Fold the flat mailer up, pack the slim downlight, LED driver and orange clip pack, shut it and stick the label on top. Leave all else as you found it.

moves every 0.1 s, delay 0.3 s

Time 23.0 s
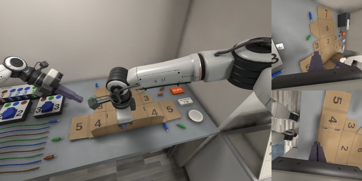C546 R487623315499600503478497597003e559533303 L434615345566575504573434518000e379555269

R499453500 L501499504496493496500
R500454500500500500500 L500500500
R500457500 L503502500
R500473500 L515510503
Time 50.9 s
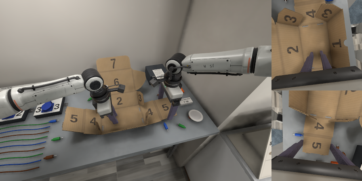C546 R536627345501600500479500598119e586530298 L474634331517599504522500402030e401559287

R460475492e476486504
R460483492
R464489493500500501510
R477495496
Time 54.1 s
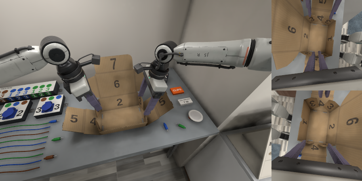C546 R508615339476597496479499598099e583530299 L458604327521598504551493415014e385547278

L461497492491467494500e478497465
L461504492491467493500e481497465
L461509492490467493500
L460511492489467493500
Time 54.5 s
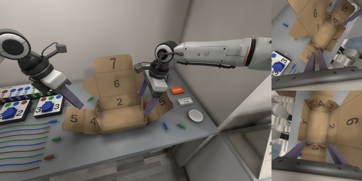C546 R508614339475597496479499598099e583529299 L441597324527596505585479451014e373543265

L463511493490469493500
L477507496494480496500
hold
hold
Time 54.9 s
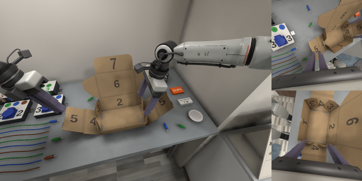C546 R508614339476597496479499598099e583529300 L426599320533594507594467495014e366542249

hold
L498523500
L496544500
L495553500
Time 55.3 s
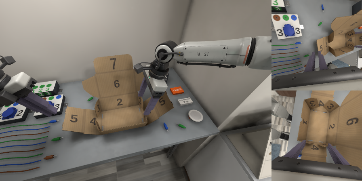C546 R508614339476597496479499598099e583529300 L418602319537593508590463520014e364541244

L496548501
L508524503500501500500
L520497505
L524481506
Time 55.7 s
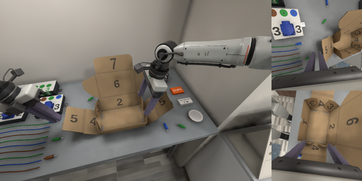C546 R508614339476597496479499598099e583529299 L417617319536593508591463520014e365544244

L522477505500499500510
L523477505500500500500e504495513
L526479506500500501500
L527480507
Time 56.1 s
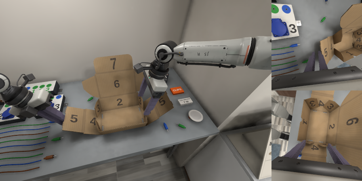C546 R508614339476597496479499598099e583529300 L423619320536593508591463519014e366546248

R500507498499500499471 L528481506499500501506
R497508497 L528484507
R495510496499500499460 L530487507499500502508
R495513495499500499460 L531492507499500503500
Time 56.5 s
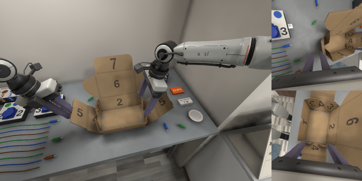C546 R508614339476597496479499598099e583529300 L434610322535593508591464519024e368545255

R498514496498500499466 L531497508499500504508
R500512498 L530504507499500504500
L527508507500500504500
L517507504
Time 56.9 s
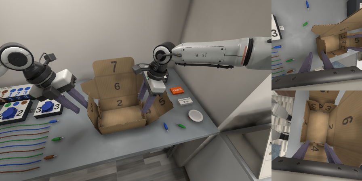C546 R506616338476597496480499598058e582529300 L447604325532594507592467520038e375546266

L507503502
hold
hold
hold
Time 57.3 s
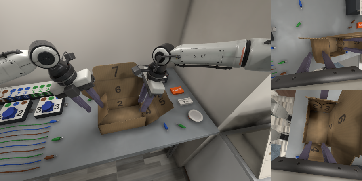C546 R506616338476597495480500598043e581530300 L457605327526596506594473520045e382547276

L506509502499500502509e505498506
L511517503499500503521e512501512
L510522502498500504500e513507511
L505525501498500504521e511509508
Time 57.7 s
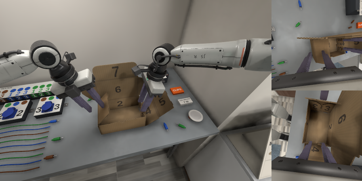C546 R506616338476597495480500598043e581530300 L458606328526596506594473520045e383547276

L502524501499500505500
L500522501499500506490
L499520501498500509500
L500518501497500513482
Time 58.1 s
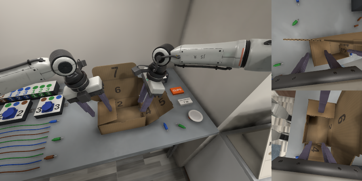C546 R506617338476597495479500598043e581530300 L462615328520598504596479521068e387549280

L499516500496500517500
L496513500496500518481
L494512500496500516500
L493512500497500514490
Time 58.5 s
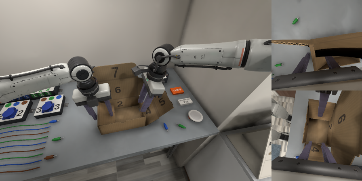C546 R506617338476597495479500598043e581530300 L462623328505600501598495521052e394551285

L493508499
L497504500500500502490
L496502499500500500490
L495502499499500501490
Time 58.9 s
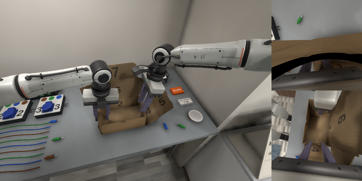C546 R506617338476597495479500598043e581530300 L459627328482598496596519521035e407552293

L494501499499500502490
L494501499499500502490
L495501499499500503490
L497502500499500503490
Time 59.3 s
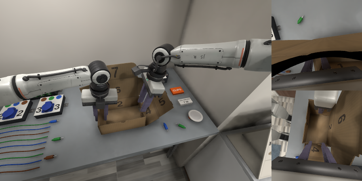C546 R506617338476597495479500598043e581530300 L458627328483599497596517521026e405551292

L499502500499500502491
L499502500499500501492
L499502500499500502492
L499502500499500502492
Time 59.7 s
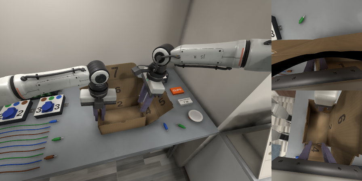C546 R506617338476597495479500598043e581530300 L457627327483598497596518521016e405551292

L499503500499500503500
L498505500498500507500
L497508500497500511500
L497509500497500513500
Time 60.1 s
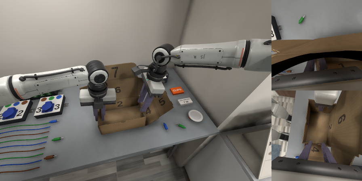C546 R506617338476597495479500598043e581530300 L457627327484599497596516521015e404551291

L497510500497500512491
L497510500498500509490
L498509500498500506515
L499507500
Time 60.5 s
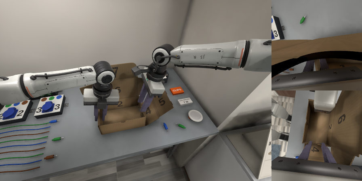C546 R506617339476597496479499598043e581531301 L456627328476597495595525521020e409551294

L500502501
L501496501
L500496501500500499500e499495501
L502486501502500492500e484491496
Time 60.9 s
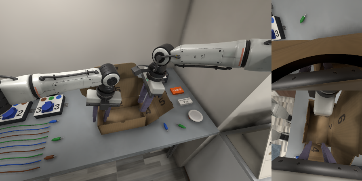C546 R506617338476597495479500598043e581530300 L456629327469595493593532520036e412552295

L504473502503500485500e470487490
R501508500500500499500 L504465502504500482500
L503466501503500484500
L502479501502500490500
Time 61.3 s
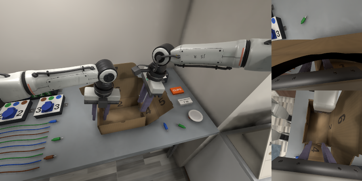C546 R506616338476597495479500598043e581530300 L457623327476597495595525521036e410550294

hold
L501501501
L500501501499500500464
hold
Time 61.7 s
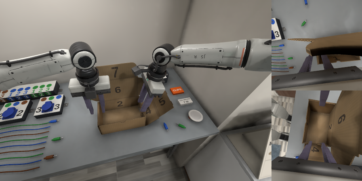C546 R506616338476597495479499598043e581530300 L458612327494600500598506521036e398545289

hold
hold
hold
hold
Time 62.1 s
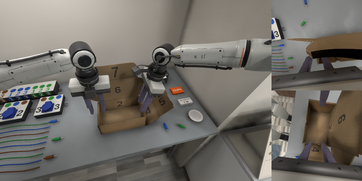C546 R506616338476597495479499598043e581530300 L458612327495600499598505521036e398545289

L500503501
L501508501
L501514501
L501515501
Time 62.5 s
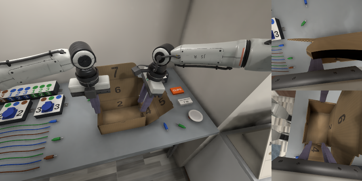C546 R506616338476597495479499598043e581530300 L458612327495600499598505521000e398545289

L500514501
L499517501
L499519501
L499520501
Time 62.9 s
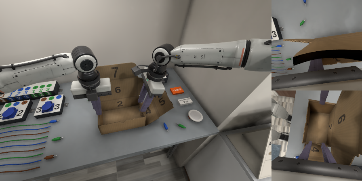C546 R506617339476597496479499598043e581530301 L459615328495600499598505521000e398547289

hold
hold
R501500500 L498515501501500494500
R502489500498500499471 L498511500502500488500
R506473501 L497510500503500485500
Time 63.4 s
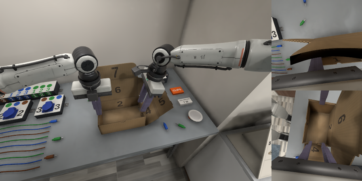C546 R506617339476597496480499598043e581531301 L459615328495600499598505521000e398547290

R513462504501497500500 L497510500503500486500
R520468505504484501500 L497510500502500491500
R524479507507471503500
R525486507508465504500
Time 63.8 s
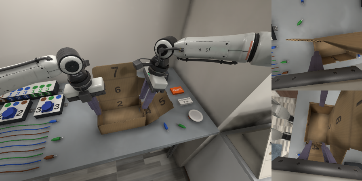C546 R508608338476597495479500598043e583527300 L458615327512599503597488521000e391549283

R526487507509463503500
R529492507509464503500
R533498508508466503500e519503490
R537505509508468503500
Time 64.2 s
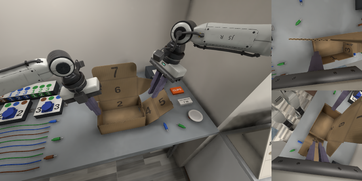C546 R518599341474596495441488580014e591525296 L458615327518598504596482520000e386550279

R540509510508469502500
R541512510508470502500
R539512510508472502500
R524508507505482501500
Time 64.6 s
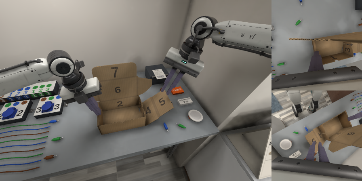C546 R534598344472596494411476539014e600527292 L458615328518598504596481520000e386550279

R508503503502493500500
hold
hold
hold
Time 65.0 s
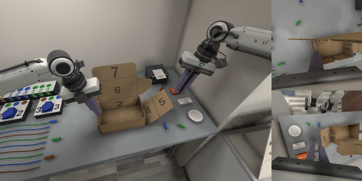C546 R547602347471596494404472507014e606532288 L458615328518598504596482520000e386550279

hold
hold
R498501501
hold
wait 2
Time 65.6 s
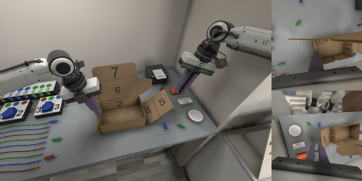C546 R547602347472596494404472505014e606531288 L458615328518598504596481520000e386550279

R501519501
R501538500
R502546499
R500540499
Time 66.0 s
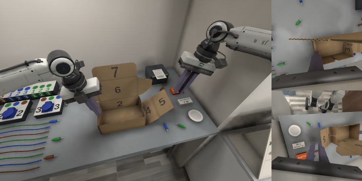C546 R546602347472596494404472505014e606532288 L458615328518598504596481520000e386550279

R489520497e495505504
R478497496500499501500 Le501500501
R473483497501495503500
R473479497503489505510
